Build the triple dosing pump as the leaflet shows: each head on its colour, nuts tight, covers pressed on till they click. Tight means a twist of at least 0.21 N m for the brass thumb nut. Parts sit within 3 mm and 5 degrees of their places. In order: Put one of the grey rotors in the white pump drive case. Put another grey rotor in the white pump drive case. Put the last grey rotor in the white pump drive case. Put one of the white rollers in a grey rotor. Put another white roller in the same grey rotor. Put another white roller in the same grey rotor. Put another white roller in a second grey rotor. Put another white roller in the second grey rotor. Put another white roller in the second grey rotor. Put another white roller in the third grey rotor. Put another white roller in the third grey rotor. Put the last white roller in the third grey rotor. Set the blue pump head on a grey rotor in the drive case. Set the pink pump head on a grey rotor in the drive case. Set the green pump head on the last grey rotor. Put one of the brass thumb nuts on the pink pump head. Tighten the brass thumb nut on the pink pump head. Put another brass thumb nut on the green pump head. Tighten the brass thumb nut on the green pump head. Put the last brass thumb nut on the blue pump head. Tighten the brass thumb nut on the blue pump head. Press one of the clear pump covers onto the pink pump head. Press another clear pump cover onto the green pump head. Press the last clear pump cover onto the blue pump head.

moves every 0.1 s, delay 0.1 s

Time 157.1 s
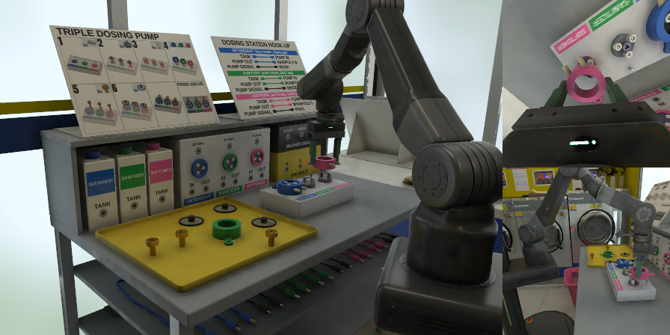C514 R562581585500600500405500468071e570473507

hold
hold
hold
hold
hold
R500499497
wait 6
R502501493
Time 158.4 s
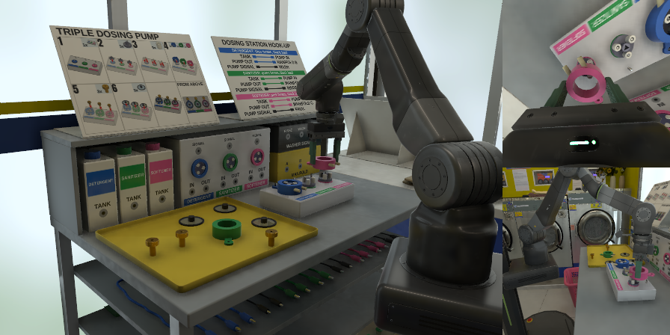C514 R561582585500600500405500468071e570473506

R503503488
R503503488
R502503493
R501506496
R500509498
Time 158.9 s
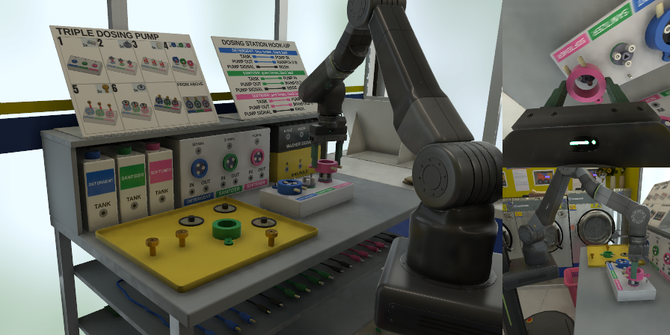C514 R562584581500600500405500468071e570472505

R500510499
R501510499
R501509499
R501509499
R500509498
